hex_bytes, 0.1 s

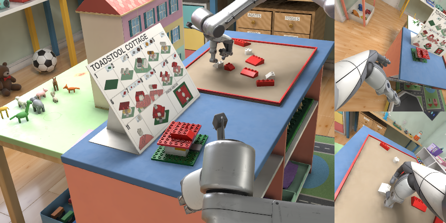R 172 679 1670, -3 100 4, 78 0 63, 15, tips 16 29 122, 17 73 124, 7 47 80, -11 44 71. L 68 540 682, 49 57 66, 84 -50 -19, 104, tips 9 10 133, 25 -112 135, 6 -113 135, -11 -113 131. Base. Camera 716, -3 48 88, 100 7 0

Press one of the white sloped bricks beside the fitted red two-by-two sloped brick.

7FE7FF806800800800E278048258008007C6808800800800800800800800800800800800800000800800800800800800800800800800800800800800800
